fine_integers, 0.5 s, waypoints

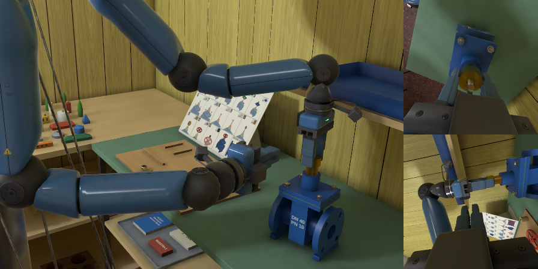R 520 -16 1091, 68 73 0, 1 0 -100, 7. L 644 118 1025, 1 0 -100, 62 79 1, 40. Base. Camera 373 -938 1497, 0 93 -37, 100 1 2
51962,-1588,109147,-14896,5814,-5895,699,64441,11794,102545,10250,29631,84,4027,0,0,0

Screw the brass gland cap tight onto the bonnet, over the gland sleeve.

52073,-1571,109114,-14894,5820,-5893,850,64489,11801,102476,10265,29662,67,3533,11,-2,-1
